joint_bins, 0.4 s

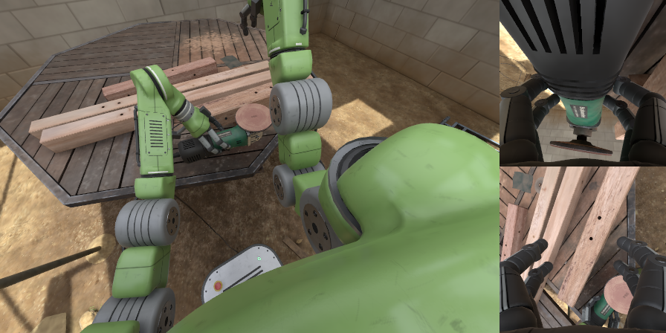R joints 16 47 89 8 103 160 -110, 592 -373 350, 40 -21 -89, -88 -37 -30, 90, tips 18 -53 147, 18 53 147, -18 53 147, -18 -53 147. L joints -27 20 70 34 150 151 -31, 493 -150 118, -16 -48 -86, 98 -21 -6, 57, tips 19 36 146, 18 -36 147, -18 -41 147, -18 36 146. Torso joints 516. Camera 96 -39 570, 47 -27 -84, -50 -87 0

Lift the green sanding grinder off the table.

128 128 128 128 128 128 128 182 128 128 128 128 128 128 128 128 128 128 128 128 126 150 149 112 109 151 123 85 128 128 128 128 128 128 128 128 128 128 128 128 128
